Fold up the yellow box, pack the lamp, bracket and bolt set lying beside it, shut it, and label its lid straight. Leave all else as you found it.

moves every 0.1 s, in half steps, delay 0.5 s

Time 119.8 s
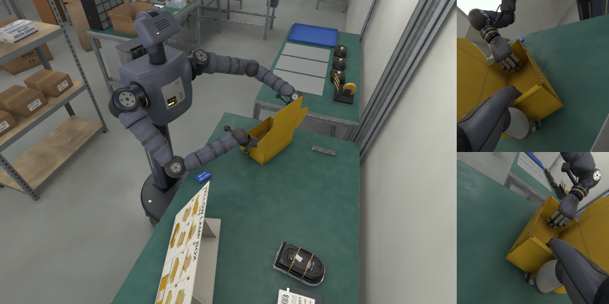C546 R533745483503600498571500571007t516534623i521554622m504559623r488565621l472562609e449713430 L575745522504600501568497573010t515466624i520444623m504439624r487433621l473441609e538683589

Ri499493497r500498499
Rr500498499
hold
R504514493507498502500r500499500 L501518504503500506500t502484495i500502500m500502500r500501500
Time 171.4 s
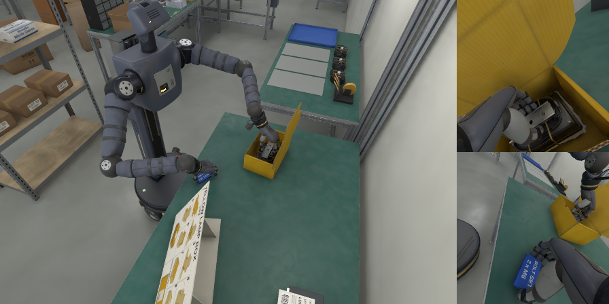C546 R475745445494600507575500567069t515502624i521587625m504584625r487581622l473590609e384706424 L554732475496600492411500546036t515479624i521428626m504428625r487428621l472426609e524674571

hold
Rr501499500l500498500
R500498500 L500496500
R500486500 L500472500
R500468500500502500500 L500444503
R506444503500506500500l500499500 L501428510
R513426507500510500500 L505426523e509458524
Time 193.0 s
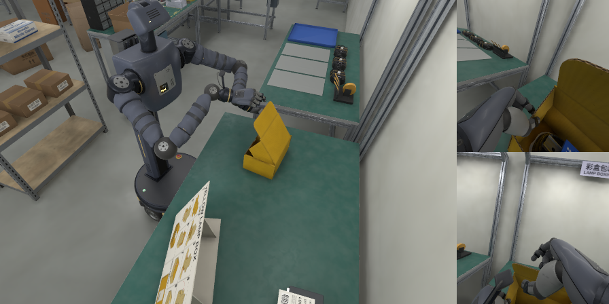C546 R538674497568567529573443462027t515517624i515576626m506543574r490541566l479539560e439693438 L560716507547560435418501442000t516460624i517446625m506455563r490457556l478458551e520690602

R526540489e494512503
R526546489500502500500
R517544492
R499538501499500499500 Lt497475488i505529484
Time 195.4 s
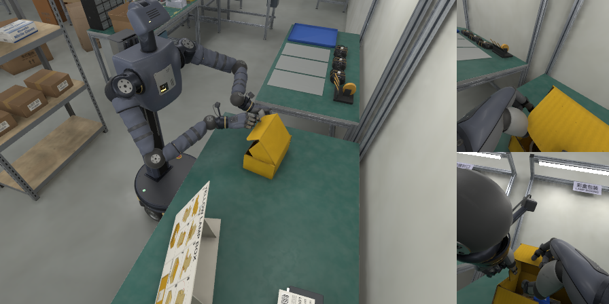C546 R537707499582552521557423470028t515517624i515577625m506543574r490540566l479539560e421719448 L560717506546561435418501443000t515462624i517443626m506455563r490457556l478458551e520690602

L497498500m500499504l501502504
L486484517i500503500m500500502r500500502l501501503
L474470536t501501500i500502500m500500502r500500502e501480533
Ri499497500 L472464546503502500500t500498500m500500502r500500502
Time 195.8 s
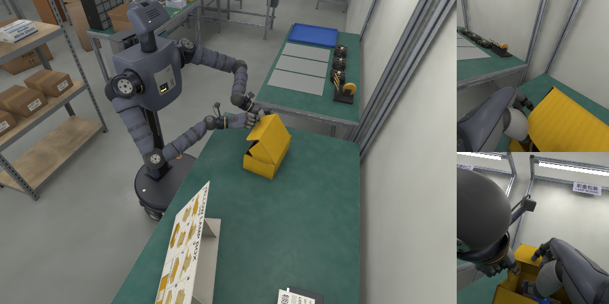C546 R537707499583552521556423470027t515517624i515575625m506543574r490540566l479539560e421720448 L560717506545561435417500444011t514471624i515434625m507456567r490458559l478459553e520690602

L479462542503508500500t500499500m500500502r500500502l500500501
Ri499498500 L502460531507518499500t500489499i501509498m499500500r500500501l500499500
Ri499499500 L524456522513528496500t500499500i500501500m500500501r500500502l500500501
L532452513514534495500t500493499i501506499m500500499r500500499l500500499
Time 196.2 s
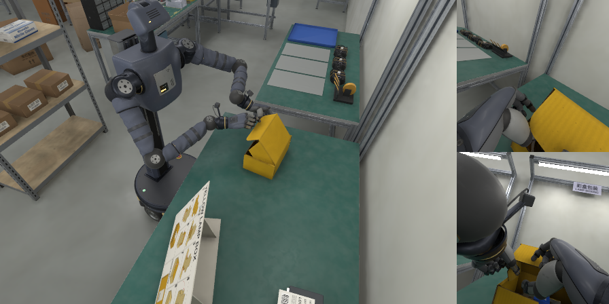C546 R537707499583552521556423470027t515517624i516574625m506543574r490540566l479539560e421720448 L557714509545561435417500444018t515478624i515433625m507456572r490459563l479461558e520689604

L532450505513534496500t501493499i501505499m500500498r500500498l500500498
L533450493513534496500t500495499i500504499m500500499r500500498l500500499
Ri499500500 L533454482514534495500t500501501i500496501m500500501r500500501e503462511
L530458471514534495500t499507502i499491502m500500502l500500502
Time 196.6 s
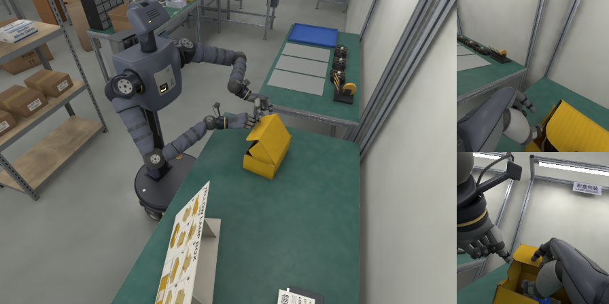C546 R537707499583552521556423470027t515517624i515574625m506543574r490540566l479539560e421720448 L555705517539563433412503452011t515473624i516438624m506457573r490459565l479461559e519683615

Ri500501500 L525466459513534496500t499507502i499491502m500500502r500500502
L521478449511534495500
Ri500501500 L519488445513532493500t500503500i499497500
L515498444514532495500l501500500
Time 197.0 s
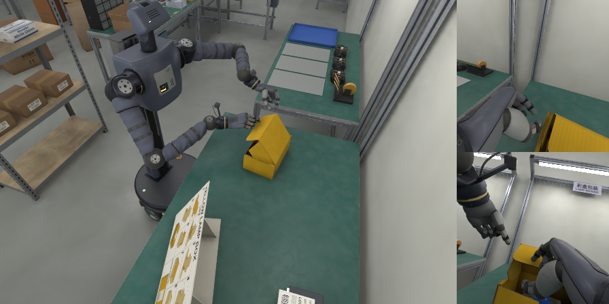C546 R537707499583552521556423470027t515517624i515574625m506543574r490540566l479539560e421720448 L562695517523569432403511478003t516467623i516442624m506457572r490459564l478461558e518674624

Ri499502500 L512508444514534495500i500498500
L511518445513534493500i500499500
L511524448511532495500t500501500i500499500
L508530456511530495500e511492459
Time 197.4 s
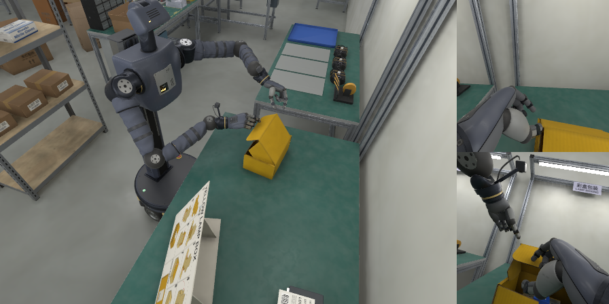C546 R537708499583552521556423470027t515517624i515575625m506543574r490540566l479539560e420720448 L566689508509575435401515505015t515474625i515432626m507457574r490459566l478461559e520669620

L502534468510526496500
L492532489506514497500
L484526504
Ri499501500 L487516507
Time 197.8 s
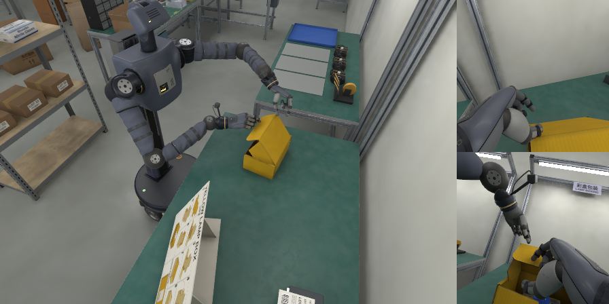C546 R537708499583552521556423470028t515517624i515576625m506543574r490540566l479539560e420720448 L568691496496582442407518531017t515475624i515431626m507457574r490459566l479461559e524667609

hold
L500502500t499503500
hold
R501504499 Lt499504500
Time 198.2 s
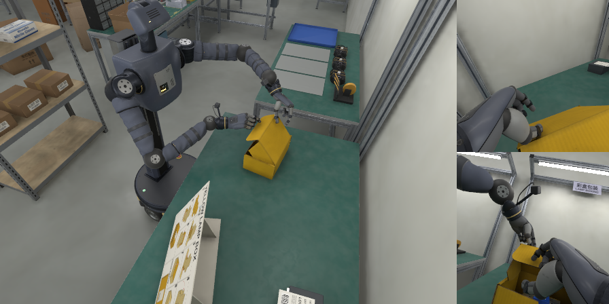C546 R537708499583552521556423470028t515517624i515576625m506543574r490540566l479539560e420720448 L568698491490585448413518546016t515475624i515430626m507457574r490459566l479461559e525667603

R503518494499500499500 L496502499500502500500
R504534493497500494500i499500500 L493502498t499504501
R507540490 L493502498t499504501
R512540489499502499500 L494504497
R517538486i499499500 L494508500t500501500
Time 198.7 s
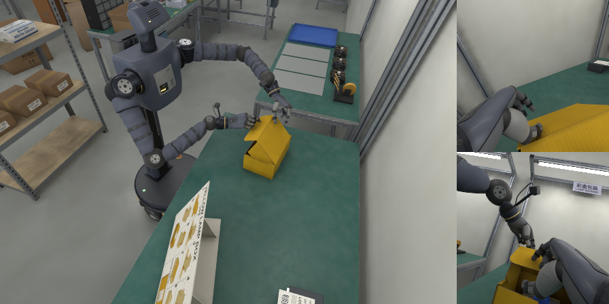C546 R537708499583552521556423470028t515517624i515577625m506543574r490540566l479539560e420720448 L566699491490585448413518546016t515474624i515430626m507457574r490459566l479461559e525668604

R519536488503500503500e504504507 L491512503t501499500
R509534494505500511500i499498500 L487518507t501498500
R499530501508500517500 L481526510
R494524503510500519500 L481530510
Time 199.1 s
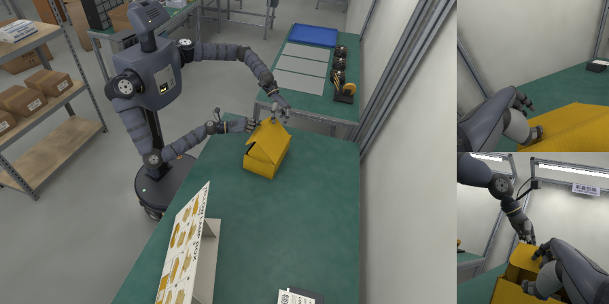C546 R537714498584550520554421471028t515517624i515577625m506543574r490540566l479539560e418723451 L565699491490585448413518546020t514478625i515430626m507457574r490459566l479461559e525668605

R490520504508500517500 L483532508t500501500
R480510502507500513500 L486528505
R468500498504500507500t500501500 L490524504t499503500
R461490488i499504501 L491522503t499504500
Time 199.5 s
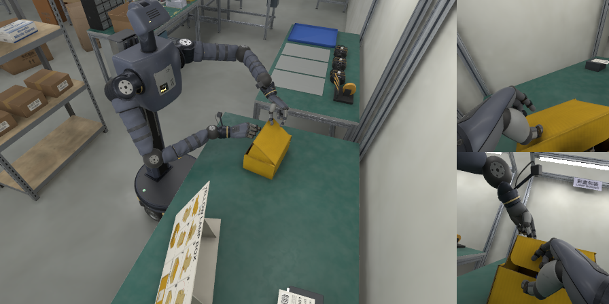C546 R539721496582553521557424469028t515517624i515576625m506543574r490540566l479539560e417724452 L562702492490585448413518546018t515476625i515430626m507457574r490459566l479461559e525669606

R458480477501500501500i500499500 L491522503t498504500
R463474458t500505499i501494499r500500499l500500499e468478453 L490528504t498505501
R467472443t500504500i501496500l500499500e466468444 L490534504e497508503
R471470436t500505499i501494499l500500499e461464446 L491534503t498506501
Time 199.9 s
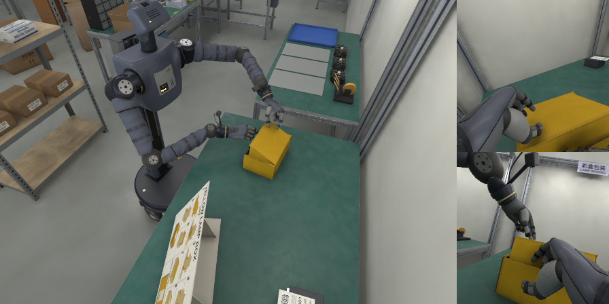C546 R536724497576560524565432465027t515517624i515574625m506543574r490540566l479539560e417723449 L559708494490585448413518546015t516473624i515430626m507457574r490459566l479461559e523672609

R470470434t500502500i500499500l500500501e460464450 L494530503t499506501
R470470434t500504499i500495499l501500500e458462451 L494528503
R471470436t501509498i501490498m500500497r500500498l500500498 L497524503
R471470436t500501500i500499500m500500501r500500501l501500500 L499520501
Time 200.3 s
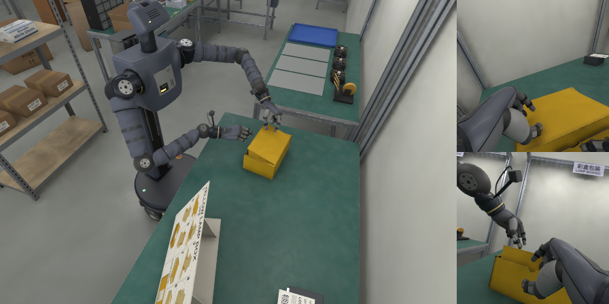C546 R527720490576561524565433465023t515520624i515573625m506543574r490540566l479539559e410720442 L557713495490585448413518546016t515474624i515430626m507457574r490459566l479461559e523675610

R471470436t500507499i500493499m500500499r500500499l500500499 L500514500
R476474443t499497502i499503502m500500502r500500501l500500501 L500504500
R481480454t500504500i500496499 L500494500t498503500
R489490474t500496501i500503501l500500501 L501472499
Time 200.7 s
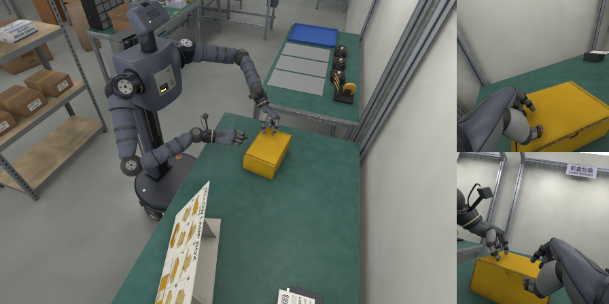C546 R520713475576561525565433465018t515524624i516569625m506543574r490540566l479539559e401712431 L556720496490585448413518547019t515477625i515430626m507457574r490459566l479461559e522677611

R497496491t500498500i499502500 L501448499t499501500
Rt500497501 L500440500t500497500
L500444500
L500466500t501497500
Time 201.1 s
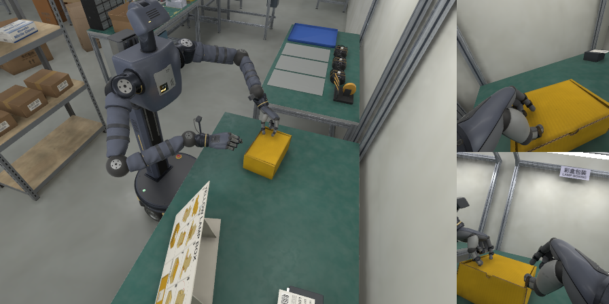C546 R514707462576561525565433465011t515528624i516565625m506543573r490540565l479539559e391704423 L556721496490585449413517546019t516477625i515430626m507457574r490459566l479461559e522678611

hold
hold
hold
hold
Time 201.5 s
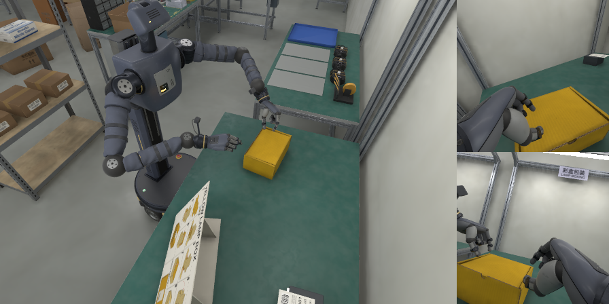C546 R513706460575561525565433465015t515526624i515567625m506543574r490540566l479539559e389701421 L556711496490585448413518546020t514478625i515430626m507457574r490459566l479461559e522674611

hold
R499500501
hold
R499498501
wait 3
Lt500504500i500494501m499500504
Lt500514502i502485502m499495523
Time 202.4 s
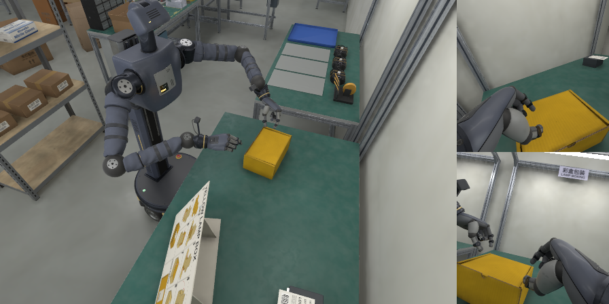C546 R513706460575561525565433465015t515526625i515567625m506543574r490540566l479539559e389702421 L556708496490585448413518546018t515477625i515430626m507457574r490459566l479461559e523673611

Lt500527501i505473501m498472544
Lt500529498i505470497m498449545
Lt500523496i506479496m499448528
Li505489497m503460508
Lm502480500
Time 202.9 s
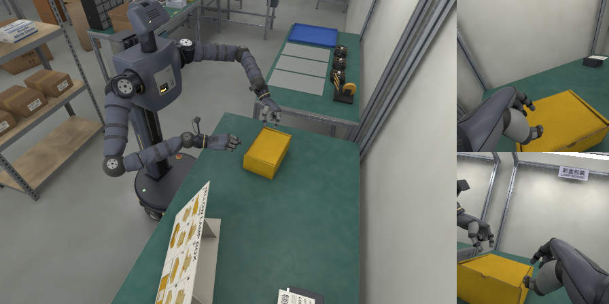C546 R513706460575561525565433465015t515526625i515567625m506543574r490540566l479539559e389702421 L556708496490585448413518546021t515478625i515428626m506457576r490459566l479461559e523673611

hold
Lm501497500
hold
hold
